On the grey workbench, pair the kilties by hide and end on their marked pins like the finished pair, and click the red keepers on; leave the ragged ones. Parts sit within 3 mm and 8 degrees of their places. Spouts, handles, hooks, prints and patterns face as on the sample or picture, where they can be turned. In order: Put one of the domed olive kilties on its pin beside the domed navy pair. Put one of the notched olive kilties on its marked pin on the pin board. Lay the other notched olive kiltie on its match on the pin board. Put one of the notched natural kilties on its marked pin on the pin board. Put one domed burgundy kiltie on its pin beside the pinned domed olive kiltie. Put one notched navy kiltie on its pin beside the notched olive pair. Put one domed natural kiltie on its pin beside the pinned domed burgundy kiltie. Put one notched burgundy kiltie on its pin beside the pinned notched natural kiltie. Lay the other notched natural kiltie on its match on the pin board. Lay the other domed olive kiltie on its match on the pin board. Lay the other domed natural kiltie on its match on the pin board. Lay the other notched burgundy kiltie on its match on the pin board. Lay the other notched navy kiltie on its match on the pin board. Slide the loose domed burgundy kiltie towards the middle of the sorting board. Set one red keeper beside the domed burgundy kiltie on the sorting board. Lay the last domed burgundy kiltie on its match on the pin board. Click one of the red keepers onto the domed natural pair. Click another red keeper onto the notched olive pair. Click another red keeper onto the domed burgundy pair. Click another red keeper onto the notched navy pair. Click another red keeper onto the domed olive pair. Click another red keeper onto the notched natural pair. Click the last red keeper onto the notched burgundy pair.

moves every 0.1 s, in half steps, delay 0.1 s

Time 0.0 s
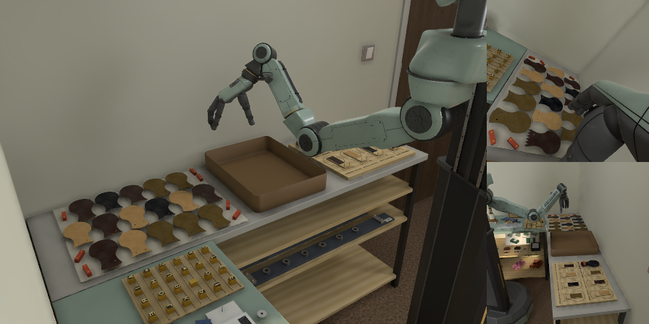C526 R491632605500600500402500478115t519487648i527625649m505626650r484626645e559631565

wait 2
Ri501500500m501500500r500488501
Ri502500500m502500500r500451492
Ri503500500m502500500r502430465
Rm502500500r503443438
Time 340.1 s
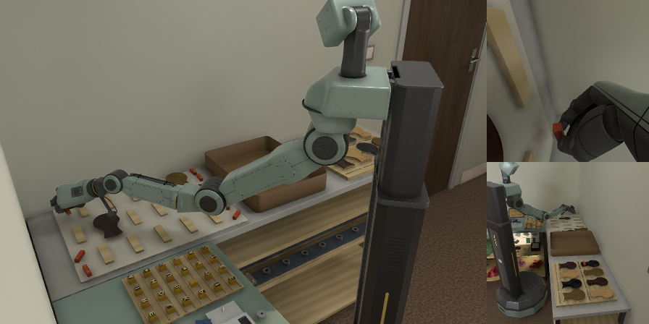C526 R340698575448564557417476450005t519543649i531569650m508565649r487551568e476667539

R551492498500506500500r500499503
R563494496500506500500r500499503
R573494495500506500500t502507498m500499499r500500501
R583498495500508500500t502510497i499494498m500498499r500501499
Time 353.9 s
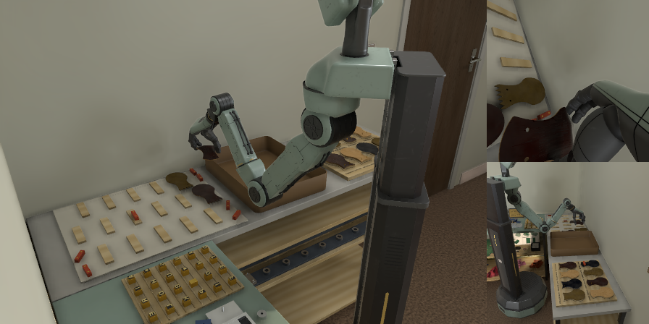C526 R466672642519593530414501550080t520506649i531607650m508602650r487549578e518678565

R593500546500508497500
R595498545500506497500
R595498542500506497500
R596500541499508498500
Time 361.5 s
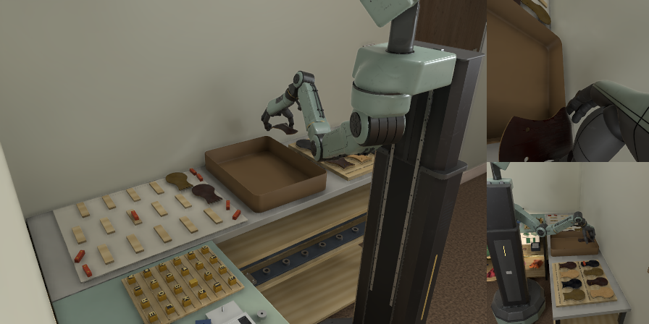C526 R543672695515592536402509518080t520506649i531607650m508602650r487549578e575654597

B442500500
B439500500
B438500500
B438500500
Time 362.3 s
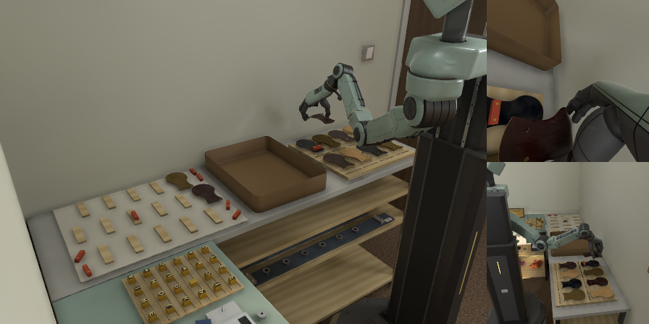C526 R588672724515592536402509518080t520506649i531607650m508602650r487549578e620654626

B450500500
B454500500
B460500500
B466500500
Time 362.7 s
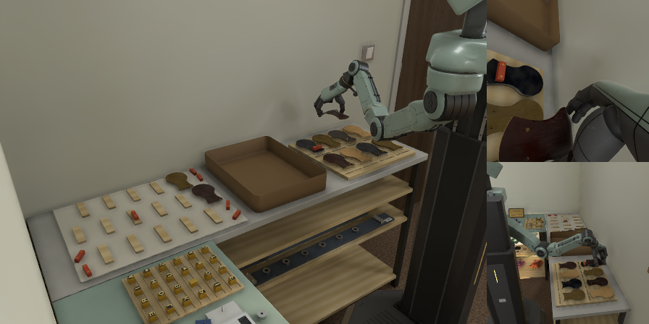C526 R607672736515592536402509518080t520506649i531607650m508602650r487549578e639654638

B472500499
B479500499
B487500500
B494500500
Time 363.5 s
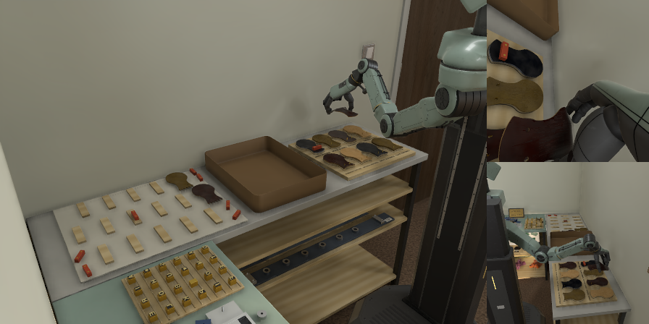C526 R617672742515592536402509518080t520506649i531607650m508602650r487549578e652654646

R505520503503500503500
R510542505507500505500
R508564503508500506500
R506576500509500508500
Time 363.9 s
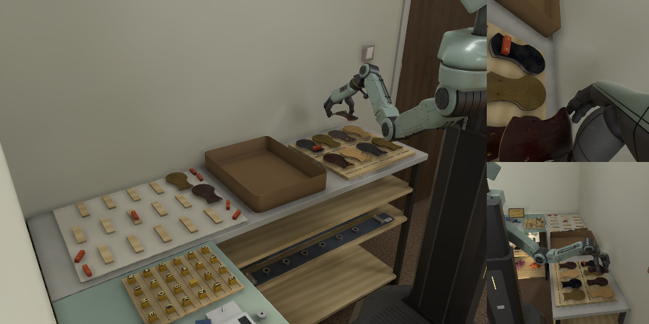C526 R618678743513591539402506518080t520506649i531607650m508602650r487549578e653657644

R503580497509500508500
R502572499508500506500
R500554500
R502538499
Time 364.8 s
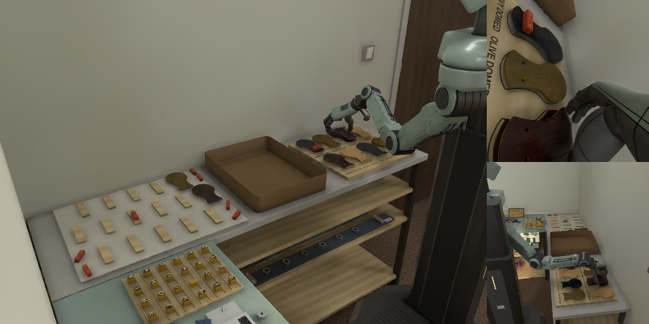C526 R619698743508589544402500519080t520506649i531607650m508602650r487549578e656668635

R501502502500502500500
R501504502500504500500
R501508502500504500500
R500510500
R500510500
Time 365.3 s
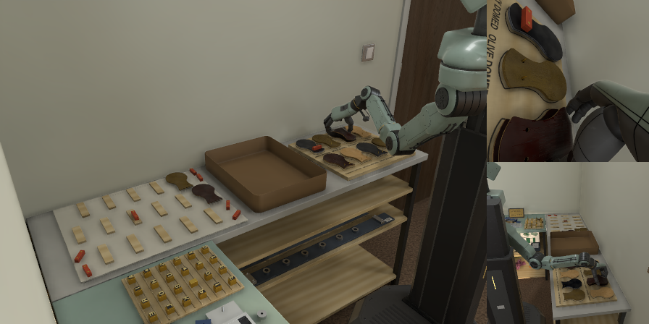C526 R619699744509590544402500521080t520506649i531607650m508602650r487549578e656668635

R500508500
R500506500
hold
hold
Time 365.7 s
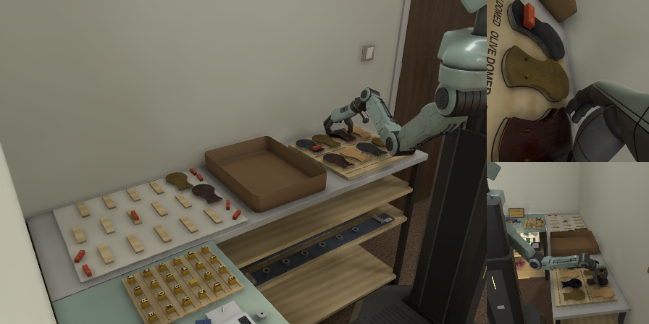C526 R619701744509589544402500521080t520506649i531607650m508602650r487549578e656669634

R498502501496500501500t500501500i500498500
R500502503493500504500i500499500
R500502503491500505500t500500501i500501500
R498504504491500505500t500499500m500501500
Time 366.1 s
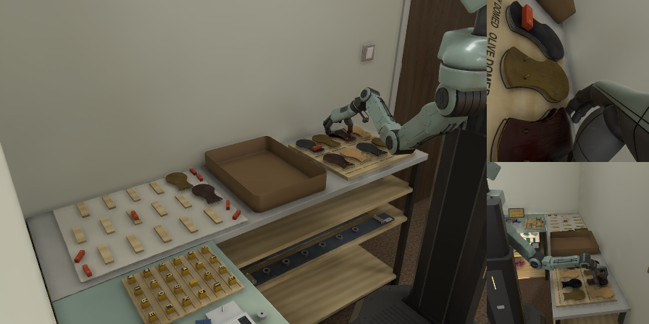C526 R619701744508591541402499521081t520505649i531607650m508602650r487549578e656667635

R498504504493500504500i500501500m500502500
R500502503493500504500i500501500m500502500
R498500501t500499500i500503500m500504500
R498496501t500495500i500506500m500510500
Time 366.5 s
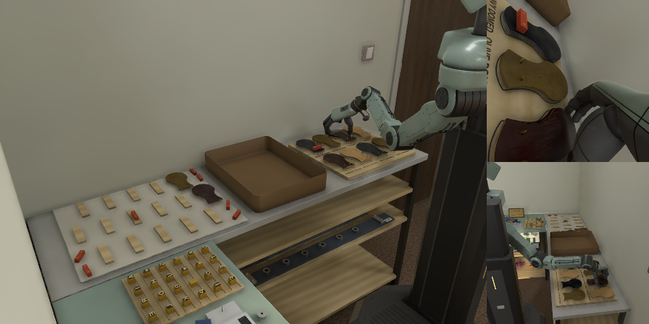C526 R618702744505593536402497521086t520502649i531610650m508604649r487549578e657664638

R500482500t500494500i500506500m500513500r500500501
R499466498t500502500i500497500m500499500
R496444498497498500500t500509500i500490500m500488500
R492426494496494501500t500512500i500487500m500488500
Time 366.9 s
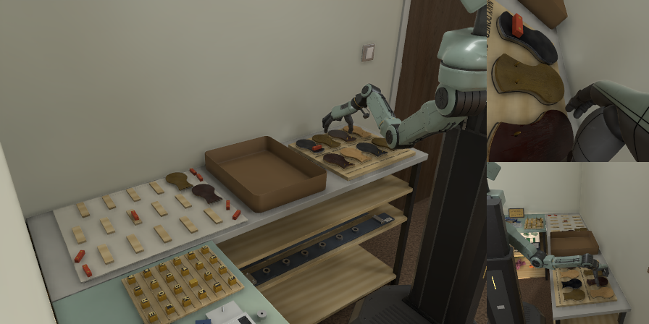C526 R618698744504594535402497521098t519498649i531615650m508614650r487549579e656663639

R479416481496492501500t500511500i500489500m500491500
R461420465494490500500t500511500i500489500m500491500
R444434451494490500500t500510500i500489500m500490500
R435450443493490501500t500510500i500489500m500489500
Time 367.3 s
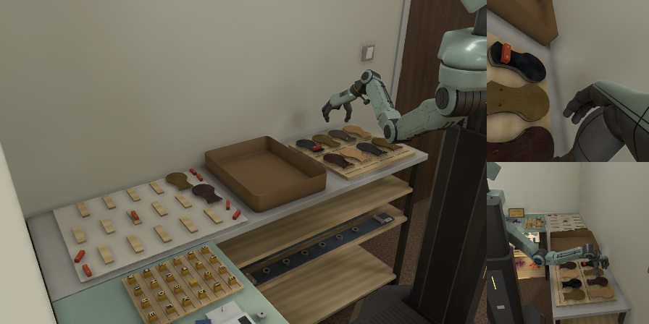C526 R613681740502595532401497515067t520512649i531599650m508599650r487549579e654659643

R427468437492490499500t500509500i500490500m500489500
R424480433492490499500t500509500i500490500m500489500
R423488432493490501500t500510500i500495500m500495500
R424494431493490501500t500508500i500495500m500495500
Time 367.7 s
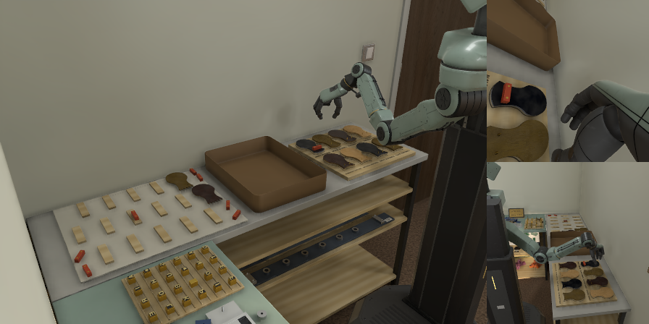C526 R598673726500596528400498508041t520524649i531585650m508584650r487549579e646660640

R424498431493490501500t500503500
R424498433493490501500i500499500m500499500
R423500432492490499500t500506498i499497499m500497499r500500499
R423500432493490498500t500501500i499500500m500499500r500500501
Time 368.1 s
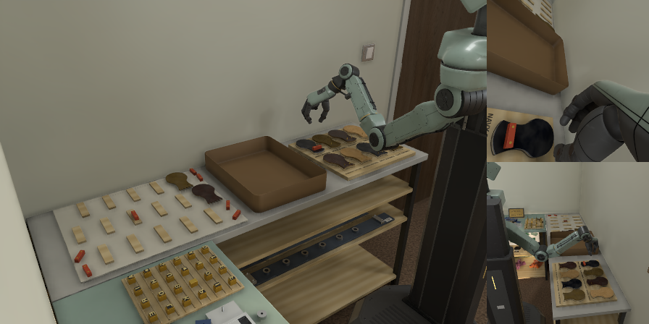C526 R581672710498597523400498501031t520531649i531581650m508580650r487549579e638663635

R423500432494490500500t500505499i500498500m500497499r500500499
R423500432493490501500t501508499i500496500m500496499r500500496
R426500432493490501500t500499500i501500500m500502500r500500501
R426500432494490500500i500502500m500503501
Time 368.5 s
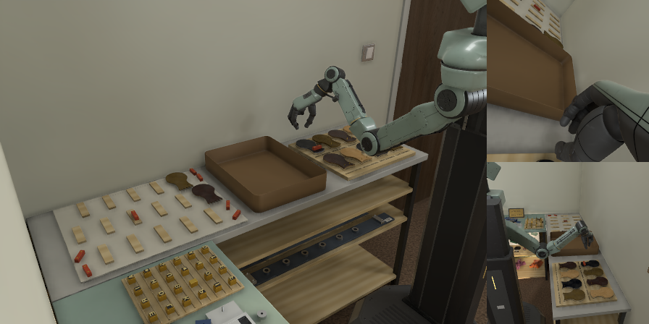C526 R566672696498598519400499494024t520535648i531579650m508577649r487549579e629665629

R423500432493490498500r500500503
R423498432492490499500
R423498432493490501500
R424500433494490500500
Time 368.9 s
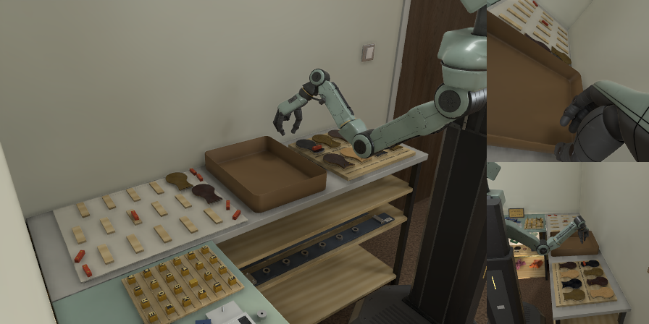C526 R546672678498599513401499486028t519533648i531580650m508579650r487549580e619664624

R424500433494490500500
R423498432494490500500
R424498431494490500500
R423500432494490500500
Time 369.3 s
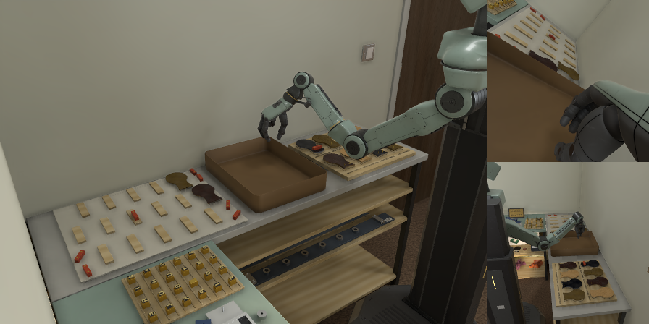C526 R529672663498600508402500478028t519533648i531580650m508579650r487549580e610661618

R424500433494490500500
R424498433494490500500
R426498432494490500500
R428500435494492500500
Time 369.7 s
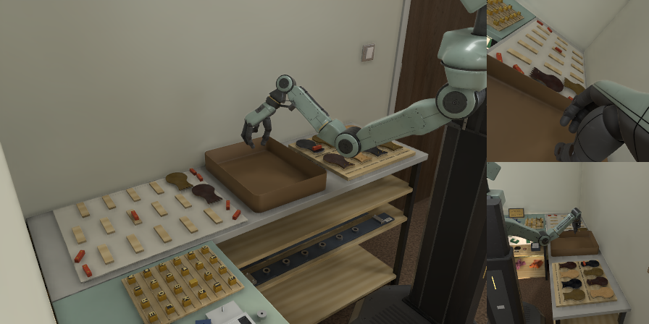C526 R512672647499600504404500470028t519533648i531580650m508579650r487549580e600656613

R441500448494494500500
R456498461497494500500
R477498480
hold
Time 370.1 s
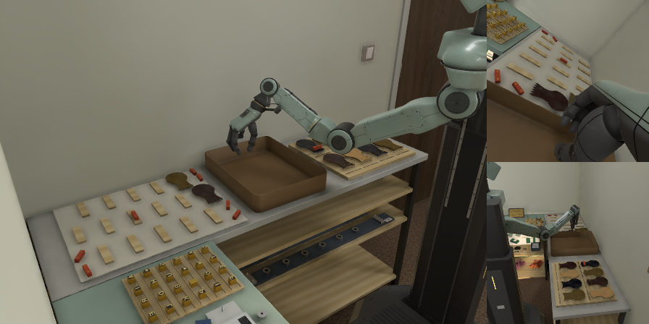C526 R499672635501600500406501465028t519533648i531580650m508579650r487549580e592650609

hold
hold
hold
B502500500
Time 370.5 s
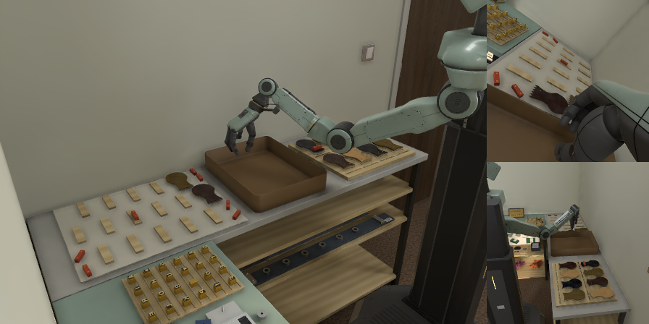C526 R498672634500600500406500465028t519533648i531580650m508579650r487549580e591650608

B507500500
B514500500
B521500500
B529500500
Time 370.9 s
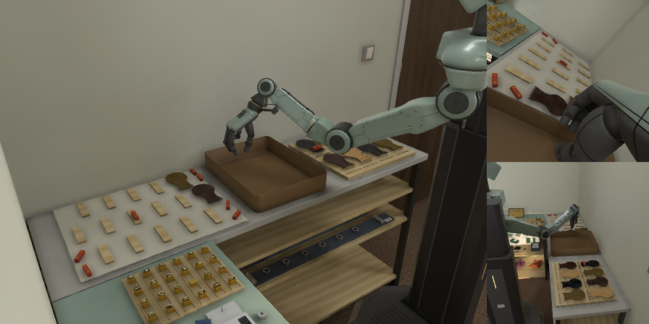C526 R497672634500600500406500465028t519533648i531580650m508579650r487549580e589650607

B535500500
B541500500
B546500500
B551500500
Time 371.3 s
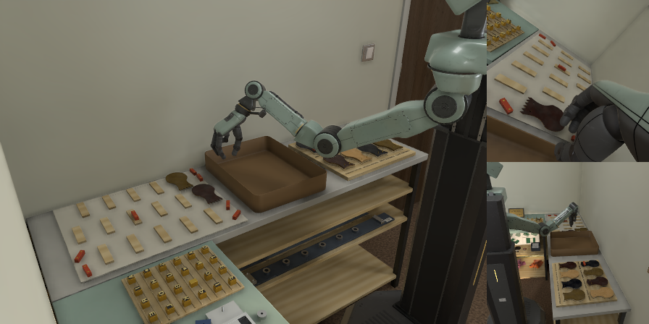C526 R485672626500600500406500465028t519533648i531580650m508579650r487549580e576650598

R499502498 B555500500
B558500500
B560500500
B561500500
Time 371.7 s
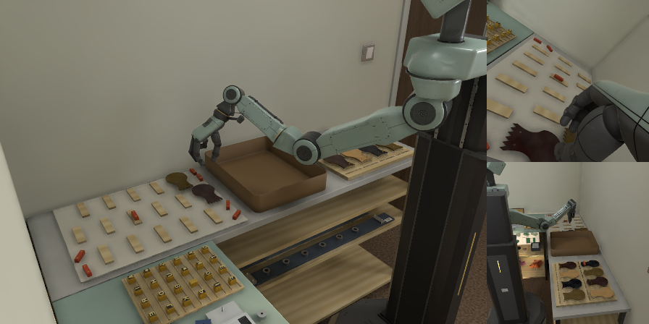C526 R462672612500600500406500465028t519533648i531580650m508579650r487549580e555650586

B562500500
B561500500
B560500500
B557500500
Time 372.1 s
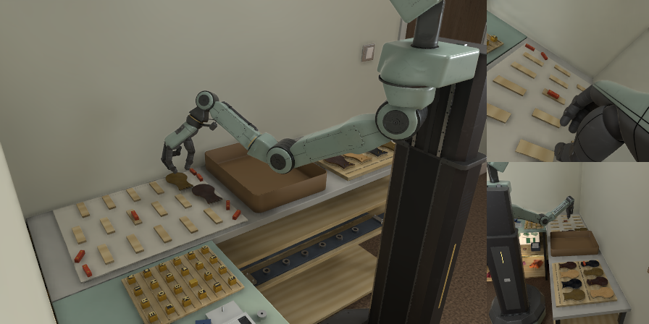C526 R439672597500600500406500465028t519533648i531580650m508579650r487549580e532650571

B555500500
B551500500
B546500500
B540500500
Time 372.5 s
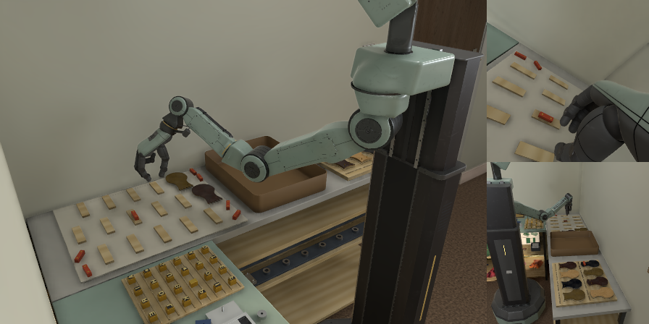C526 R420672585500600500406500465028t519533648i531580650m508579650r487549580e511650558

B534500500
B528500500
B521500500
B514500500
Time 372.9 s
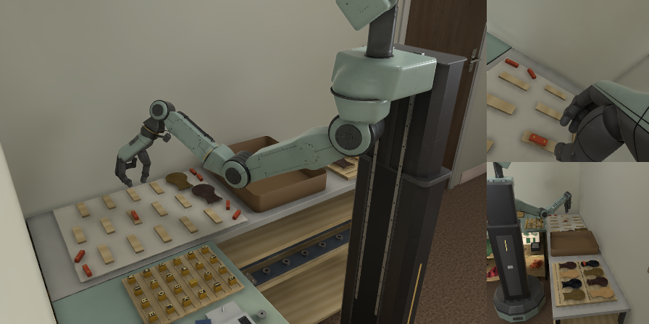C526 R405672576500600501406500465028t519533648i531580650m508579650r487549580e498650549

B506500500
hold
hold
hold
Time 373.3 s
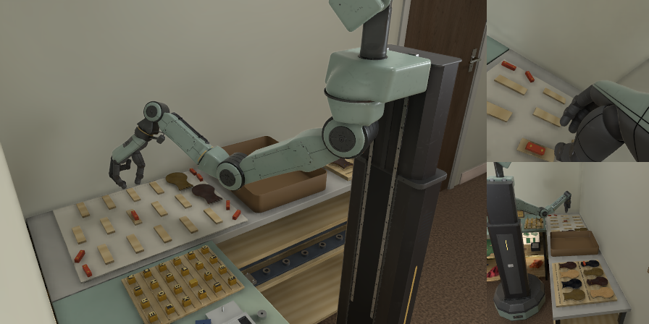C526 R401672574500600501406500465028t519533648i531580650m508579650r487549580e495650547

hold
R495522491
R494548484
R495572485
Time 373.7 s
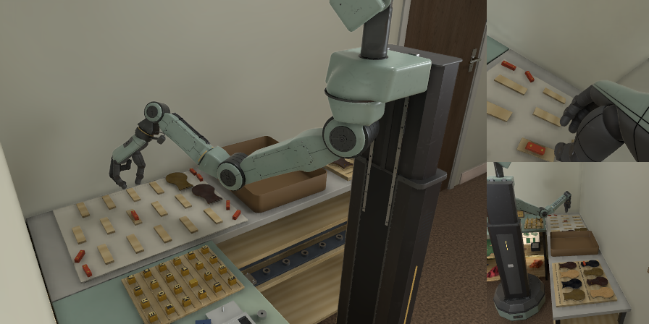C526 R401673574500600501406500465028t519533648i531580650m508579650r487549580e495651547

R496586493
R499592496
R500586497
R499568498
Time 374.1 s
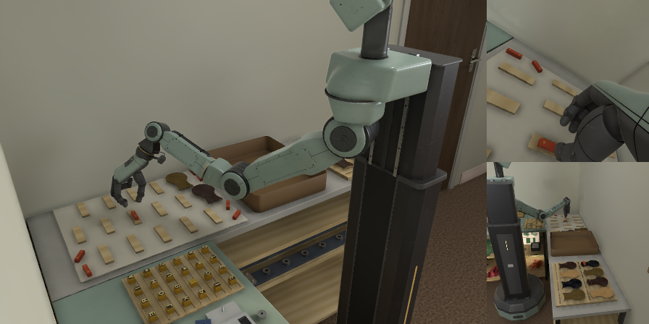C526 R401692571500600500406500465028t520533648i531580650m508579650r487549580e498657544

R502548499
R502522499
R500506500
R500500500500498500500
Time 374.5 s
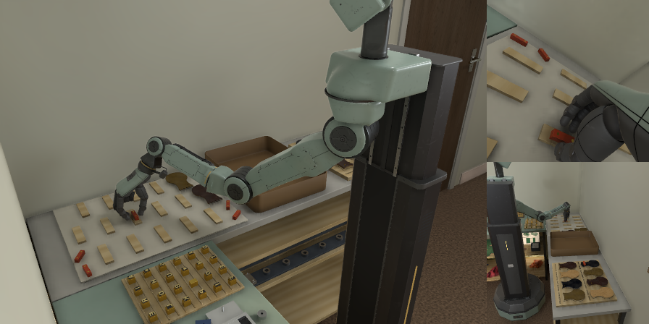C526 R401703571500600500406500465028t520533648i531580650m508579650r487549580e500660543

hold
R500498500500500500500
Rm500499500
Rt500504500i500496500m500495500
hold
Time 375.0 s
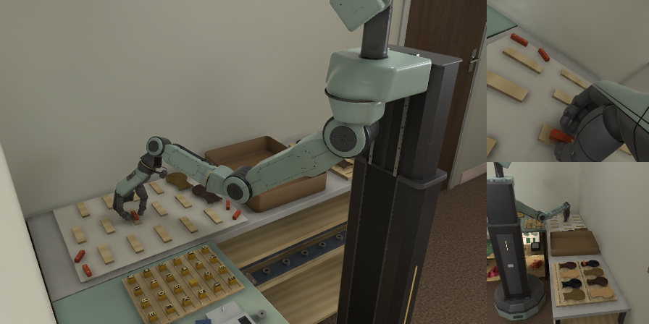C526 R400703571500600500407500464028t520533648i531580650m508579650r487549580e500660543

Ri500496500m500495500
Rt500503500i500496500m500495500
Ri500496500m500495500
Rt500503500i500496500m500495500
